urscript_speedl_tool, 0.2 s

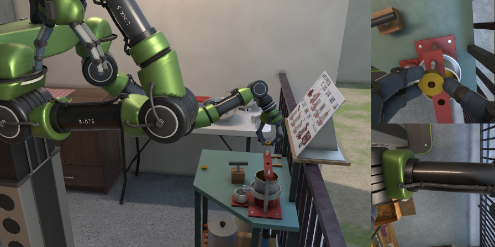R -249 192 752, 0 100 0, 98 0 -20, 126, tips 0 -75 146, 12 74 147, -12 74 147. L 347 694 1384, -2 100 1, 91 2 -42, 20, tips 0 19 146, 12 -18 146, -12 -19 147. Base. Camera 1762, 0 40 92, 100 1 0

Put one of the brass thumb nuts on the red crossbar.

speedl(in_tool([0.000, 0.000, 0.000, 0.00, 0.00, 0.00]), a=5) # right
rq_move(0) # right
set_thumb([0.000, 0.000, 0.000]) # right
set_index([0.000, 0.000, 0.000]) # right
set_middle([0.000, 0.000, 0.000]) # right
speedl(in_tool([0.010, 0.001, 0.041, 0.00, 0.00, 0.00]), a=5) # left
rq_move(246) # left
set_thumb([0.000, 0.000, 0.000]) # left
set_index([0.000, 0.000, 0.000]) # left
set_middle([0.000, 0.000, 0.000]) # left
set_base([0.000, 0.000, 0.00])
